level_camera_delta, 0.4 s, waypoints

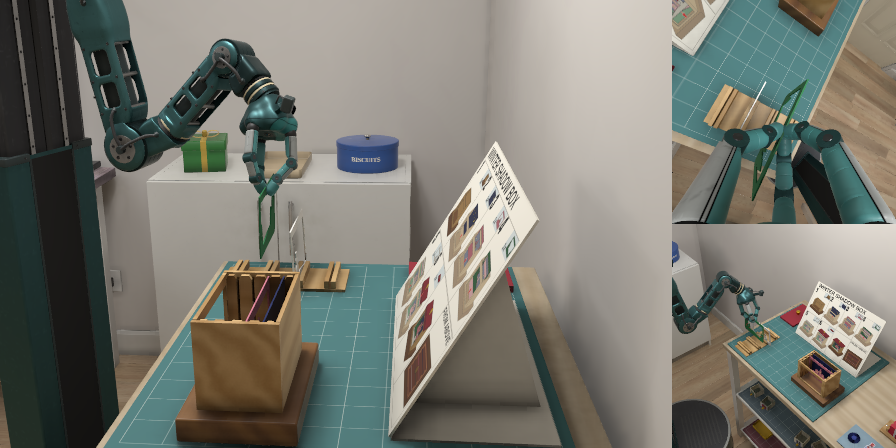R -124 322 1276, -5 88 -47, -100 0 9, 0, tips 0 -9 152, 6 3 150, -5 3 150. Camera 503, 0 29 96, 100 1 0

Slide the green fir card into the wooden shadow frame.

R501454420499500499545t500536471i467477464m531479468
